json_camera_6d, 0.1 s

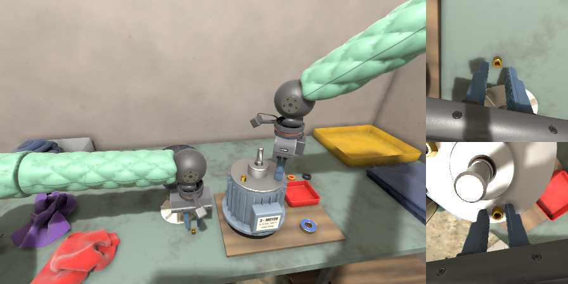R 183 84 572, 0 86 50, 38 -46 80, 23. L -60 240 620, 0 87 50, -99 7 -12, 23. Camera 567, 0 -86 -50
{"right": {"position": [0.183, 0.084, 0.572], "rotation": [-0.926, -0.191, 0.327, 0.378, -0.464, 0.801], "gripper": 0.023}, "left": {"position": [-0.060, 0.240, 0.620], "rotation": [0.140, 0.495, -0.858, -0.990, 0.069, -0.122], "gripper": 0.023}}

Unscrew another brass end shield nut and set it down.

{"right": {"position": [0.182, 0.084, 0.572], "rotation": [-0.926, -0.190, 0.327, 0.378, -0.464, 0.801], "gripper": 0.000}, "left": {"position": [-0.061, 0.241, 0.620], "rotation": [0.140, 0.495, -0.858, -0.990, 0.070, -0.122], "gripper": 0.023}}
